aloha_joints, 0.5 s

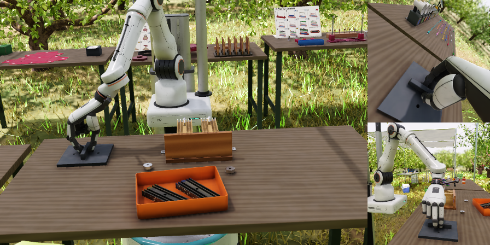R joints 21 20 114 -67 52 93, 531 -306 36, 0 0 -100, 1 -100 0, 15, tips 21 49 176, 33 85 178, 9 86 178, -14 57 93, -30 56 84. Torso joints 482. Base. Camera 2033 118 667, -94 -3 -34, -2 100 -5
[0.369, 0.343, 1.992, -1.163, 0.903, 1.631, 0.11, 0.021, 0.049, 0.176, 0.033, 0.085, 0.178, 0.009, 0.086, 0.178, -0.014, 0.057, 0.093, -0.030, 0.056, 0.084, 0.482, 0.000, 0.000, 0.000]

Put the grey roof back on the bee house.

[0.368, 0.343, 1.993, -1.163, 0.903, 1.631, 0.00, 0.024, 0.073, 0.167, 0.032, 0.073, 0.173, 0.008, 0.074, 0.172, -0.014, 0.057, 0.086, -0.029, 0.057, 0.078, 0.482, 0.000, 0.000, 0.000]
